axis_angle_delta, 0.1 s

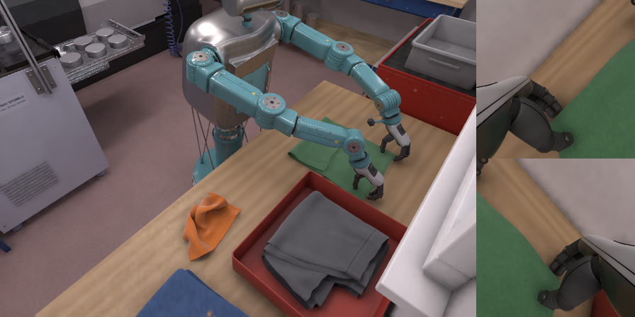R 749 -105 16, -5 -1 -100, 99 10 -5, 39, tips 15 20 124, 21 74 125, 4 74 126. L 749 132 16, -4 0 -100, -100 5 4, 39, tips 15 -20 124, 21 -74 125, 4 -73 125. Base. Camera 817 -874 867, -44 51 -74, 76 65 0

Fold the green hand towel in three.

right position: -0.2 0.1 -0.2; gripper: 1.5; thumb: 0.1 2.0 -0.5; index: 0.0 -1.3 -0.3; middle: 0.0 -0.7 -0.2
left position: -0.1 0.0 -0.2; rotation: -0.79 -0.62 -0.03 0.5; gripper: 1.5; thumb: 0.2 -2.1 -0.5; index: -0.1 1.3 -0.3; middle: 0.0 0.7 -0.2
base: 0.0 0.0 0.0
